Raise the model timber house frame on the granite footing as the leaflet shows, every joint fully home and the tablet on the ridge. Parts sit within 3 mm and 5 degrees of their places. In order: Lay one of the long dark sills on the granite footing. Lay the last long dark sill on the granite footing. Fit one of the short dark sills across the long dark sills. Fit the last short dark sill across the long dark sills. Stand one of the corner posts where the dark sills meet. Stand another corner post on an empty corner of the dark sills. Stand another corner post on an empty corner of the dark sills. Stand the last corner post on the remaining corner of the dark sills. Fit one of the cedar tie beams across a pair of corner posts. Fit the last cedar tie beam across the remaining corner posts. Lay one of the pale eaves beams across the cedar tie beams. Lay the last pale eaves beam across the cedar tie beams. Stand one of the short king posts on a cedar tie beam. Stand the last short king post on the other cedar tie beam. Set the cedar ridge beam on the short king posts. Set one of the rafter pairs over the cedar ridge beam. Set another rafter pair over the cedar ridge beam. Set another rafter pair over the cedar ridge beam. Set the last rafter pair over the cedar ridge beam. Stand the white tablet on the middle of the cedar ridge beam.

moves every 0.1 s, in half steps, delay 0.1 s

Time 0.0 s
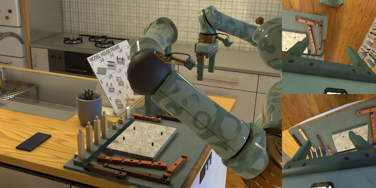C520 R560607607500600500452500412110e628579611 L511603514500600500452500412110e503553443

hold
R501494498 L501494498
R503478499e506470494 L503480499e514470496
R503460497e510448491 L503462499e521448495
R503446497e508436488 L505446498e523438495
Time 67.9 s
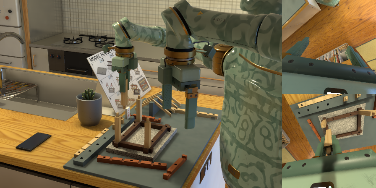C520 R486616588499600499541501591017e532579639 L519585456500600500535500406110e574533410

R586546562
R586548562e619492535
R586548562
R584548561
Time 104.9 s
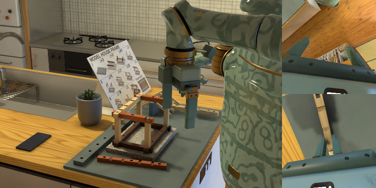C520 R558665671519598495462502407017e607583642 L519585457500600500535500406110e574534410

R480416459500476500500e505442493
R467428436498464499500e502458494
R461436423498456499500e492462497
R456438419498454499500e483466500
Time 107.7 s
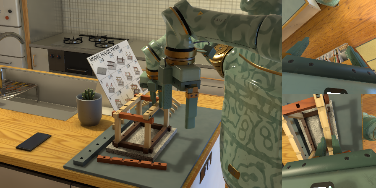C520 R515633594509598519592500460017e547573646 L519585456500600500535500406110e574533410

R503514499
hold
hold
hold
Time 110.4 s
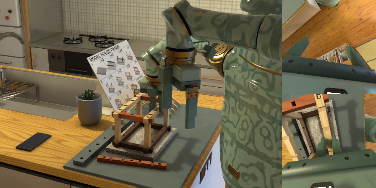C520 R515637594509597522592500460017e545576645 L519585456500600500535500406110e574533410

hold
hold
R500500500
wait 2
R500500500500500500514
hold
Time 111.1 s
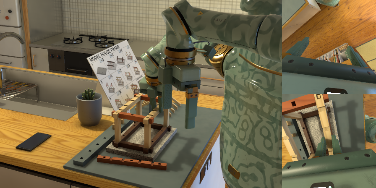C520 R515638594510597523592500460017e544576645 L519585456500600500535500406110e574533410

hold
hold
R500488500
R497466503
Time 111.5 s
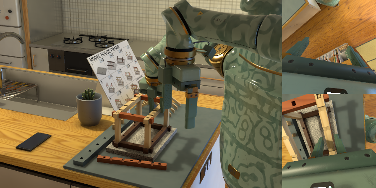C520 R515638594510597523592500460031e544576645 L519585456500600500535500406110e574533410

R483456513497500501500
R462464525493500502500
R440478538490500505500
R421492549487500506500
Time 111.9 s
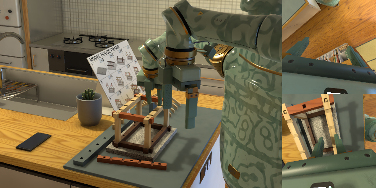C520 R512631595509597521592500460031e546574646 L519585456500600500535500406110e574533410

R411498556485500507500
R407502559485500507500
R410506557487500508500
R413514554487500508500
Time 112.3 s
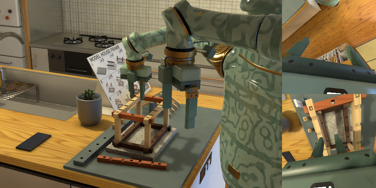C520 R493630607505599510592499460031e548573646 L519585456500600500535500406110e574533410

R421532549488500509500
R430558541491500507500
R449580531494500506500
R471594517
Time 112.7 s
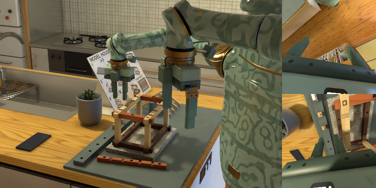C520 R476637618501600501592499460031e543577645 L519585456500600500535500406110e574533410

R487590508499498504500
R495570502
R500546500
R503522499
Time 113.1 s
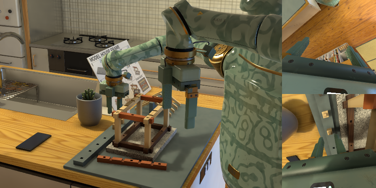C520 R472654620500600499592500461031e540582643 L519585456500600500535500406110e574533410

hold
hold
hold
hold
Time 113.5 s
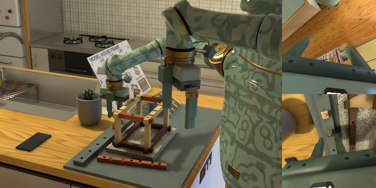C520 R472657620499600499592500461031e539582643 L519585456500600500535500406110e574533410

R503510499500502500500
R503522497
R503532499
R500538500
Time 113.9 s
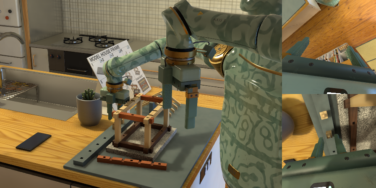C520 R473660620499600500592500460031e539583643 L519585456500600500535500406110e574533410

R500540500
R500536500
R500522500
hold
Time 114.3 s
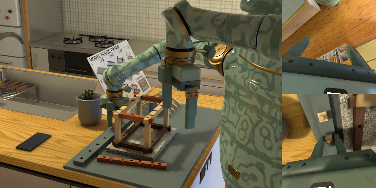C520 R473668620500600499592500460031e537585642 L519585456500600500535500406110e574533410

hold
R503498499
hold
R502500501500500500469
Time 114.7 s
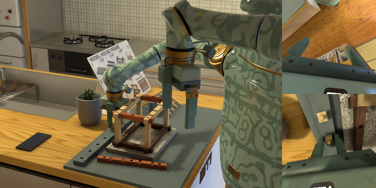C520 R473669619499600499592500460031e537586642 L519585456500600500535500406110e574533410

hold
hold
R500498500
R500494500
R501472498
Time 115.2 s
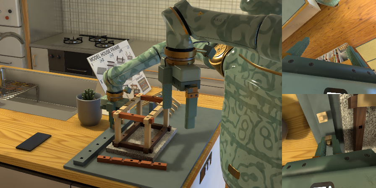C520 R473669620499600499592500460017e537586642 L519585456500600500535500406110e574533410

R503446499
R503418499
R504400495
R512396477
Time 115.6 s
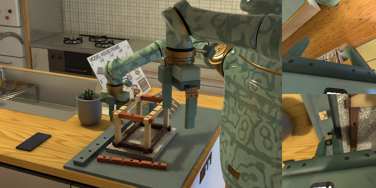C520 R473659619499600500591501460017e540582643 L519585456500600500535500406110e574533410

R522402457
R526408443
R529414434
R534428421
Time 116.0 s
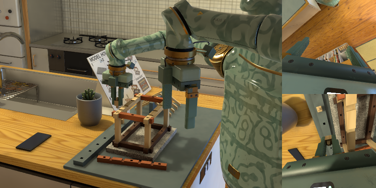C520 R476638612499600500591501460017e542578645 L519585456500600500535500406110e574533410

R538446410
R541462402
R541478400e456524480
R539490406e452522475
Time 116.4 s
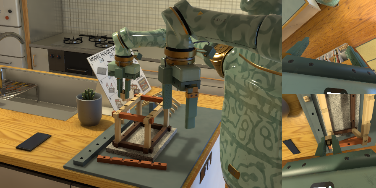C520 R484625594499600500591501459017e538580643 L519585456500600500535500406110e574533410

R534498421e458518475
R522516448e472514482
R512532472
R505526491
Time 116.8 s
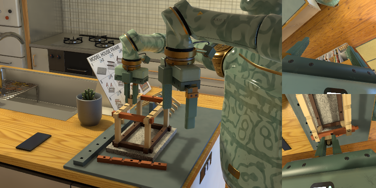C520 R490625578499600500591501460017e530584638 L519585456500600500535500406110e574533410

hold
hold
hold
hold
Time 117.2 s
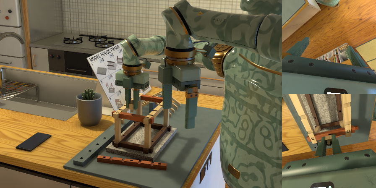C520 R491628577499600499591500460017e530584638 L519585456500600500535500406110e574533410

hold
R503506497
R504512495498500499500
R503516497
R500514500
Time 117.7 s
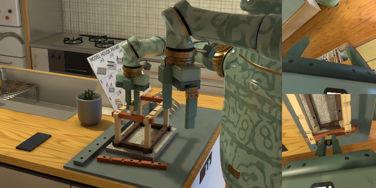C520 R491630576500600499591500460017e530585638 L519585456500600500535500406110e574533410

R500512500
R502512501
R502512501
R500510500
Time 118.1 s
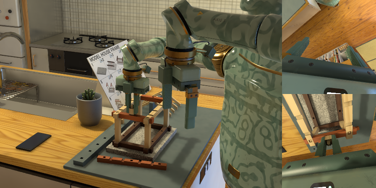C520 R491633576500600498591499460017e531585638 L519585456500600500535500406110e574533410

hold
hold
hold
R502500501500500500514
hold
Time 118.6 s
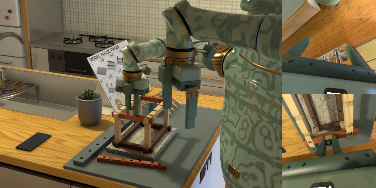C520 R491634576500600498591500460017e531585638 L519585456500600500535500406110e574533410

hold
hold
R500484500
R500460500500498500500
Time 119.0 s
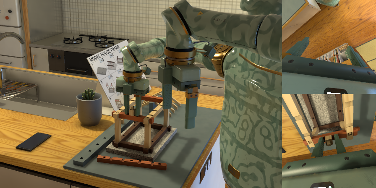C520 R491634576500600498591499460031e531585639 L519585456500600500535500406110e574533410

R499444508500492500500
R495446526500480500500
R490464547500464500500
R486490569500446500500
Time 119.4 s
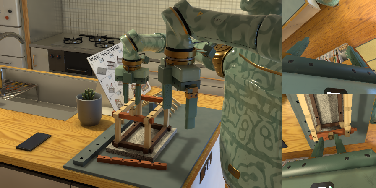C520 R490623580500600498595500469031e531583639 L519585456500600500535500406110e574533410

R484510583500434500500
R482518589502430501500
R481520591502430501500
R480522593502428501500
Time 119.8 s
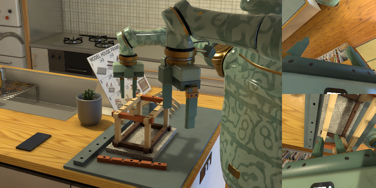C520 R487625595500600498600500509031e541578644 L519585457500600500535500406110e574533410

R481526591501428503500
R481536591501428503500
R482552587502430501500
R483568579500436500500
